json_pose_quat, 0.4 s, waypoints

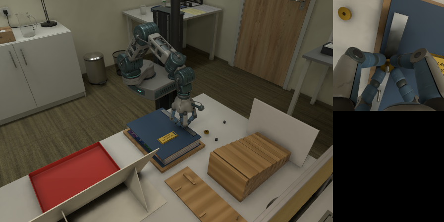R 232 511 836, 0 0 -100, 80 -60 0, 19, tips 0 -20 155, 17 0 154, 0 18 154, -21 0 156. Base. Camera 929 1134 1597, -55 -59 -59, -72 69 -1
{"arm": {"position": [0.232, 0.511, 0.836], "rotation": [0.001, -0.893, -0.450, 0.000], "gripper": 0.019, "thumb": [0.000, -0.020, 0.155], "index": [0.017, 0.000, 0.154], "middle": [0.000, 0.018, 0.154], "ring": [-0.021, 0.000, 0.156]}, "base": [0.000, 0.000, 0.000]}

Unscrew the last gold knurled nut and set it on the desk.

{"arm": {"position": [0.231, 0.511, 0.837], "rotation": [0.000, -0.602, -0.798, 0.000], "gripper": 0.004, "thumb": [0.000, -0.010, 0.150], "index": [0.002, 0.000, 0.146], "middle": [0.000, 0.005, 0.147], "ring": [-0.001, 0.000, 0.146]}}
